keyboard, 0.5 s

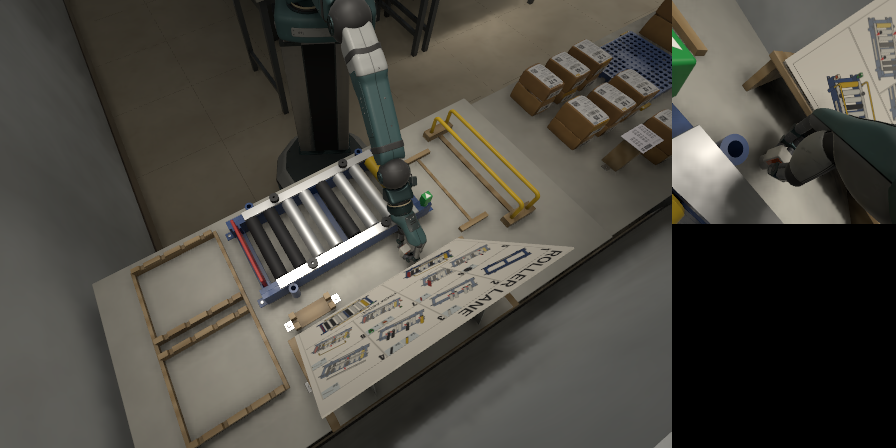R 168 866 343, -15 98 -17, 58 -5 -81, 18, tips 15 31 125, 21 64 126, 4 64 126. Base. Camera 902, -3 90 44, 100 3 0

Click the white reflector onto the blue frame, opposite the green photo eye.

> a2 r40 w9 x15
